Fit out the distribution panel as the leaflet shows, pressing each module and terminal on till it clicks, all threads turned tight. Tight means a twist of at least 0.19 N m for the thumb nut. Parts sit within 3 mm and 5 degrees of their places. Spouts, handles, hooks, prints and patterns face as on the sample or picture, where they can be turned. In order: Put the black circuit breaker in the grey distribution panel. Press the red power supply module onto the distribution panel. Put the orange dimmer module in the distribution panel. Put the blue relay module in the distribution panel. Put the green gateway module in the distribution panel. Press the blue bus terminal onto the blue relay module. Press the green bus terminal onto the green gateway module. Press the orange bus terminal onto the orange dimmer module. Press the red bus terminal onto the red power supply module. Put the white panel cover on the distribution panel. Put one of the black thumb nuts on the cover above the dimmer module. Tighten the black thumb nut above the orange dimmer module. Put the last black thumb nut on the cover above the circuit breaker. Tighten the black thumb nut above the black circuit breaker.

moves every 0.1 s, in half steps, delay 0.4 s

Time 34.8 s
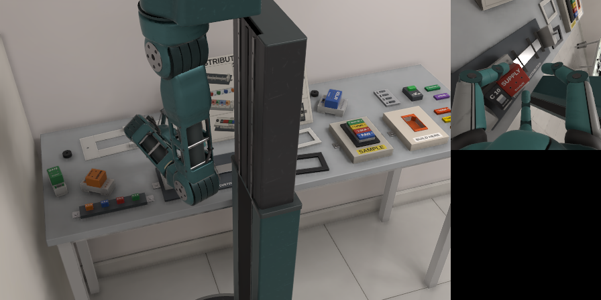C540 R470766564573565523555465424066t500458653i535520652m464521653e478722485

R502506500498500498500
R502514502
R502520502498498498500
R502522502498498498500
R504522502496498496500
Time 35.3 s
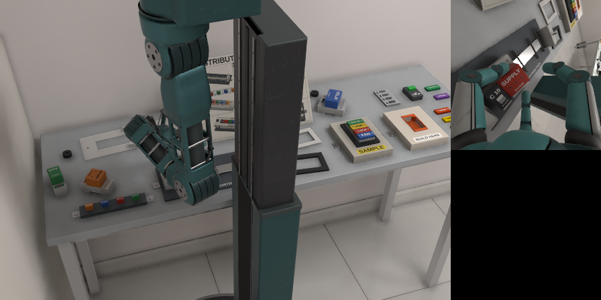C540 R470766564573565523555465424067t500458653i536521652m464521653e478722485

R502518504
R502512502
hold
R500502498
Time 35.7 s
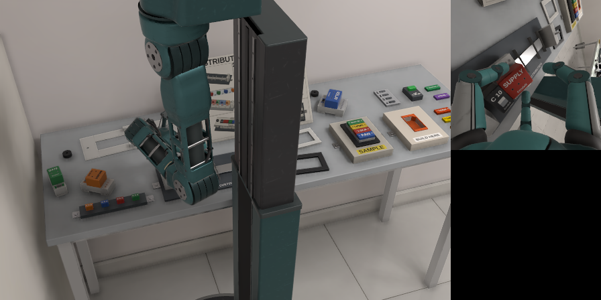C540 R471770564574564522555462425067t500458653i536521652m464521653e477723485

hold
Rt500502500i499499500m501499500
Rt500507500i494497500m506497500
Rt500512500i490494500m510494500
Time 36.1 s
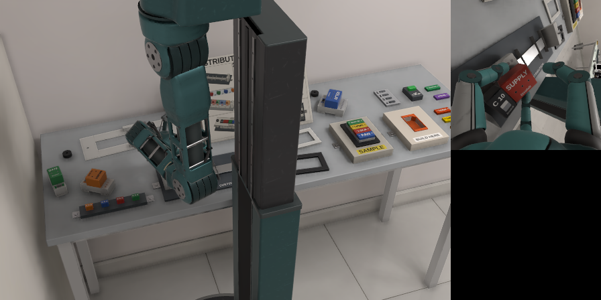C540 R471772564574563522555461426067t500458653i536521652m464521653e477723486

Rt500504499i495497499m505497499
Rt500506498i492495498m508495498
Rt500507497i491495497m510494496
hold
Rt500510498i493496498m511494497
